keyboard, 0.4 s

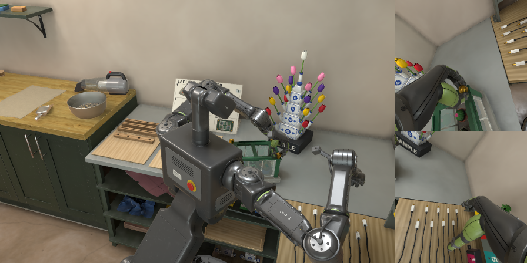R 515 811 899, 0 100 0, 74 0 67, 96, tips 15 -12 123, 21 106 124, 4 106 125, -13 107 122, -28 104 102. L 368 900 1240, 1 100 0, -99 1 -15, 14, tips 18 -32 124, 24 -62 125, 6 -60 124, -10 -43 56, -22 -42 51. Base. Camera 1065, -1 53 85, 100 1 0

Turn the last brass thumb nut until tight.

L> e6 x14 thumb -3 4 1 index 1 -2 1 middle 0 -3 1
